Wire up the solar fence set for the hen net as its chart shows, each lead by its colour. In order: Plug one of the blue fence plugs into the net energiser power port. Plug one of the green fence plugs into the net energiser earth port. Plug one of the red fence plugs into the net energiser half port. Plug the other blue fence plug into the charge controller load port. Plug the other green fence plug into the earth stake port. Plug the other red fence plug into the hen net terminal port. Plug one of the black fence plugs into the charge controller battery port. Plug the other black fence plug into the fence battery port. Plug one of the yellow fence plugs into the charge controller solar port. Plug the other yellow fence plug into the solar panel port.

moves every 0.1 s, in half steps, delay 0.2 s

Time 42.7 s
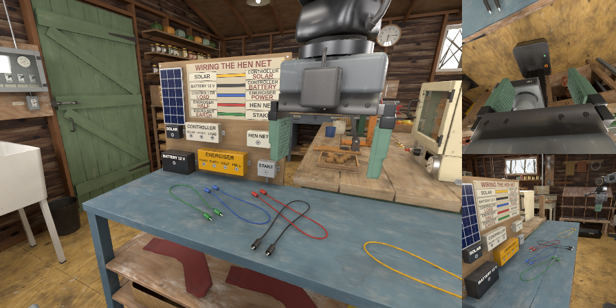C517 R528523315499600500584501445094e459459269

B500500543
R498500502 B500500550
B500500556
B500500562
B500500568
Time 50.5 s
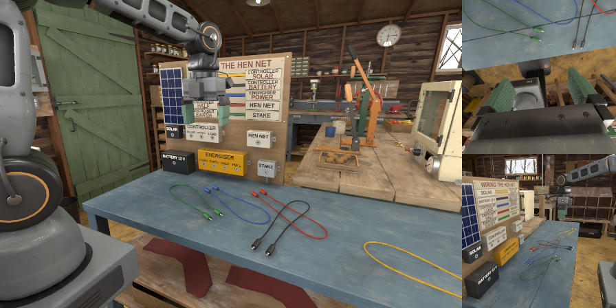C517 R485524396500600501593501462094e424459340

R503566572516454496460
R503568576518452498460
R504568578518452500461
R502568578518452500500
R502570578518452502500
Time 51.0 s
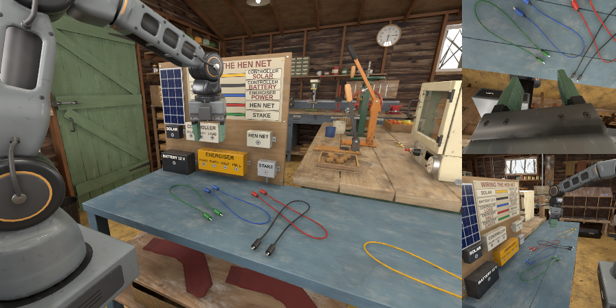C517 R486540413499599514600501499053e433462350

R499570577516452502500
R501574574515454504500
R501578574513456504500
R501582570511460505500
R500584564508464503500
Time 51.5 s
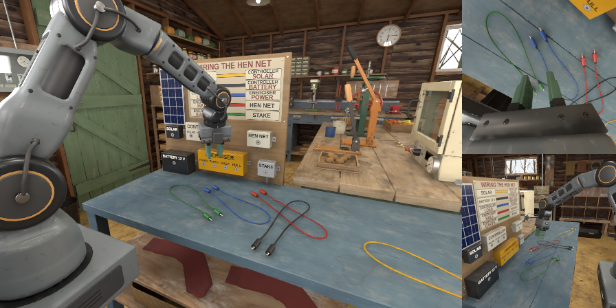C517 R486558433488596525592501540027e444472365

R501580554506472501500
R501570544504478501500
R500552530502484502500
R500536520500490500500
R501518510
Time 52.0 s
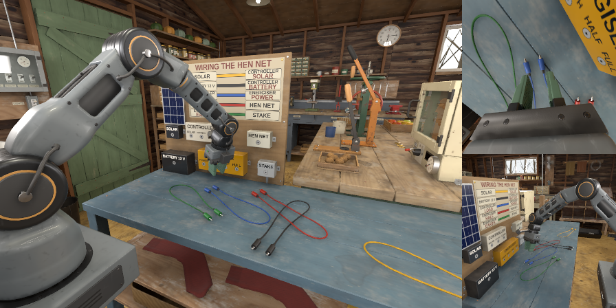C517 R486578447479595525578500563027e453486379

hold
R502498500502500500500
hold
hold
hold
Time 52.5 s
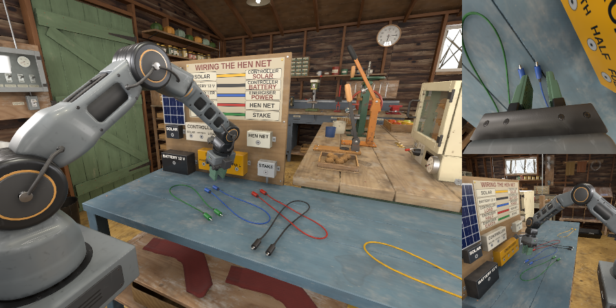C517 R486582449479594525576500565027e454488380

hold
R500516498
R498534496
R497546494
R500548496
R500540496
R500528498
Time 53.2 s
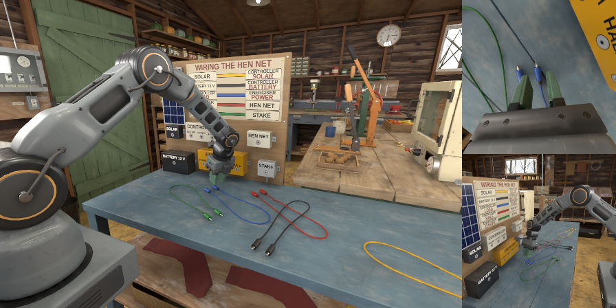C517 R486588448479594525576500565027e455491382

R500512500
hold
hold
hold
hold
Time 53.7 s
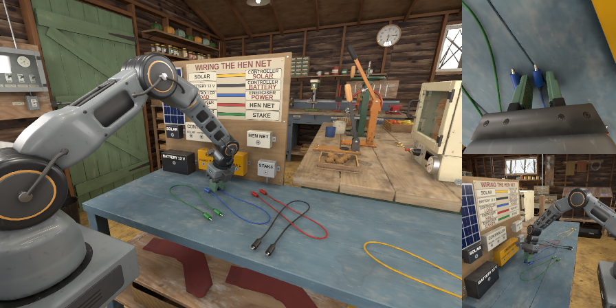C517 R486593448479594525576500565027e456493383

hold
hold
R500500500498500500473
hold
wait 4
R500490500
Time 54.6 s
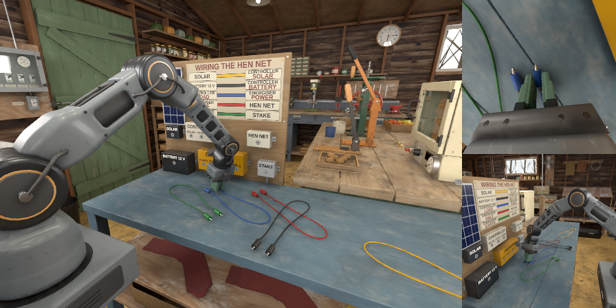C517 R486593448479595524576501565013e456493383

R500474500502502500500
R492454503502510500500
R479442507500526500500
R465442512500540500500
R455452514500550500500
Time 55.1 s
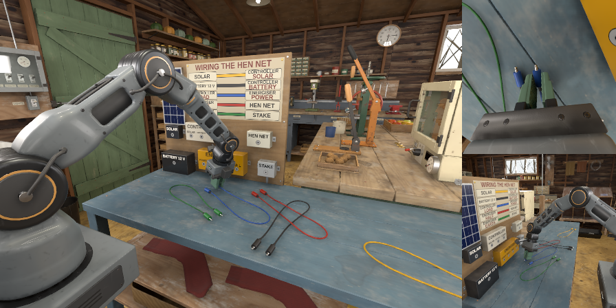C517 R485587449480594526579500561013e453488381

R452462518500558500500
R450470520500560500500
R451478524500560502500
R451484528500560502500
R452492534500560500500
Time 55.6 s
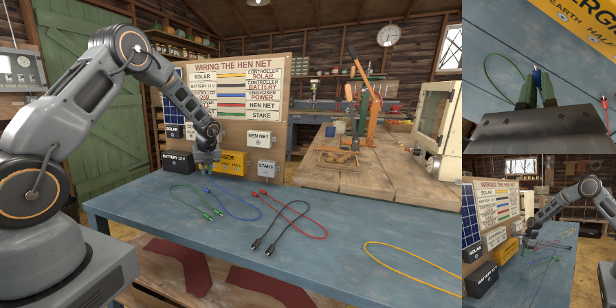C517 R473576453495595532598500517013e441478377

R452500538500558500500
R463512543502552500500
R476524547502540502500
R488528546500528502500
R497524537500518500500
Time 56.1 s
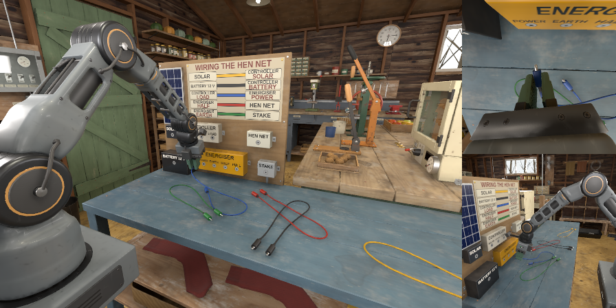C517 R462576463510594531595500469013e434481383

R501514522500510500500
R501506508
hold
hold
hold
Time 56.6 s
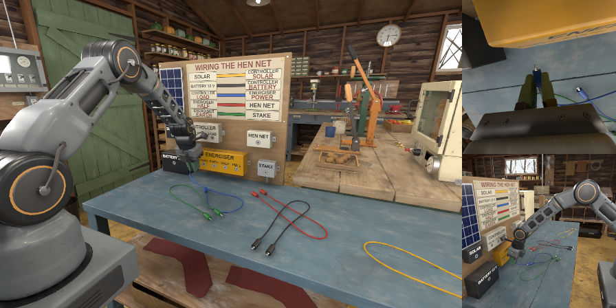C517 R461581469513595529591500458013e434485388

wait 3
R511496509
R522494517500502500500
R525496523
R519498522
R512498519
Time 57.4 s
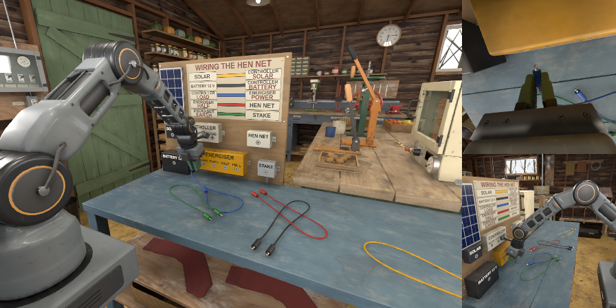C517 R464580471513595529591500458013e435487389

R508498513
R505498511
R505500511
hold
hold
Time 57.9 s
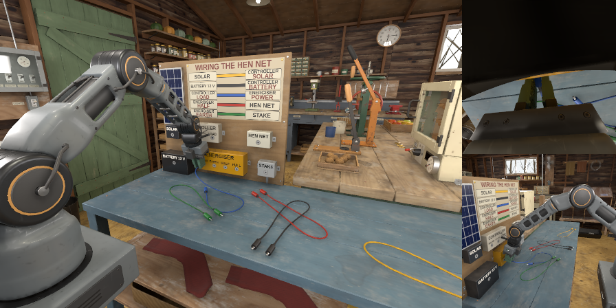C517 R466580475513595529591500458013e437490391

R503500506
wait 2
R505500509
R508500513
R508500517
R508500519
R508500517
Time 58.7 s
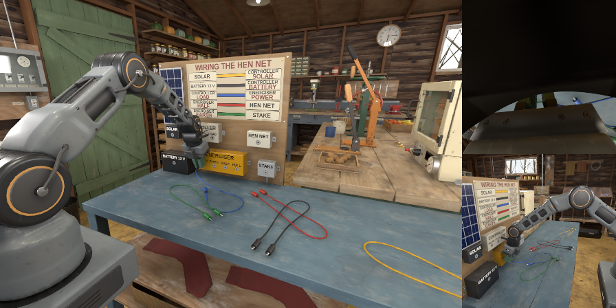C517 R467580476513595528591500458013e437491392

R508500513
hold
hold
R505500509
R503500506
R502500502
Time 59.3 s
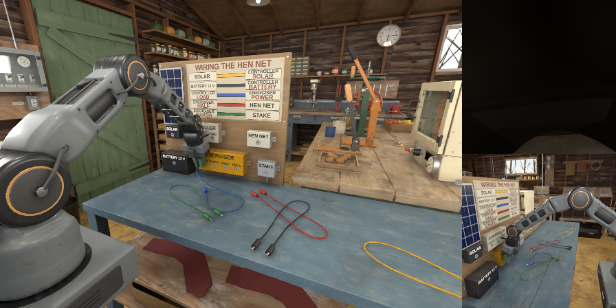C517 R467580477513595528591500458013e437492392

R502500500
hold
R502500500
hold
hold
R502500500502500498515
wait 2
